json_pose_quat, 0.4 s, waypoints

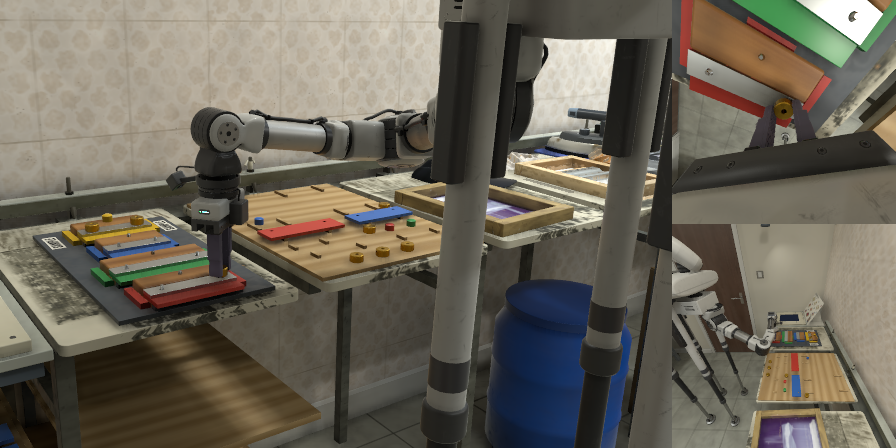R 574 233 52, 0 0 -100, 65 -76 0, 24. Base. Camera -466 753 478, 78 -56 -29, -58 -82 3
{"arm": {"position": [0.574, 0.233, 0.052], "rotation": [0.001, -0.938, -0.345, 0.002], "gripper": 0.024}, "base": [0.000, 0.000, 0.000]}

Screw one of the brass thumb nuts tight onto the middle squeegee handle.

{"arm": {"position": [0.575, 0.234, 0.049], "rotation": [0.001, -0.995, 0.097, 0.001], "gripper": 0.000}}
